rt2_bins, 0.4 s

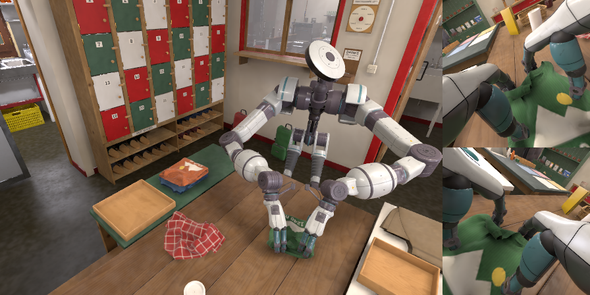R 896 -39 28, 1 15 -99, 95 30 5, 103, tips 21 -7 152, 30 116 154, 6 117 155. L 875 67 31, 4 -14 -99, -99 10 -5, 86, tips 22 -6 154, 30 -106 155, 6 -119 154. Base. Camera 1667 -10 902, -80 -32 -51, -38 93 2

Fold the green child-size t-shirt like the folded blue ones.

0 132 129 127 128 128 128 53 128 132 128 128 128 128 128 128 128 132 128 128 128 128 128 85 128 129 127 128 129 128 127 130 128 128 128 128
